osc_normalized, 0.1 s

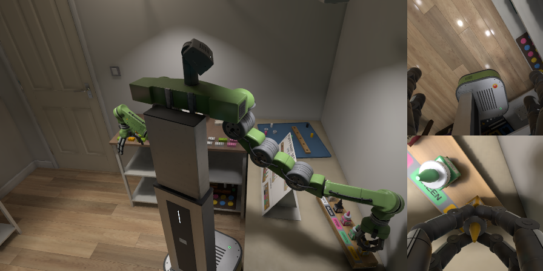R 45 -789 99, 0 1 -100, -9 -100 -1, 0, tips 19 -8 145, 18 8 144, -18 7 145, -18 -8 145. L 77 542 162, 0 0 -100, 96 -30 0, 126, tips 18 74 147, 18 -74 147, -18 -74 147, -18 74 147. Base. Camera -804 -566 1061, 72 45 -54, 50 -86 -5

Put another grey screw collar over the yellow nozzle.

[0.000, -0.001, 0.005, 0.001, -0.002, -0.061, 1.00, -0.003, -0.032, 0.010, 0.000, 0.029, 0.016, 0.000, 0.034, 0.017, 0.000, -0.035, 0.017, 0.000, 0.000, 0.000, 0.000, 0.000, 0.000, -1.00, 0.000, 0.000, 0.000, 0.000, 0.000, 0.000, 0.000, 0.000, 0.000, 0.000, 0.000, 0.000, 0.000, 0.000, 0.000]
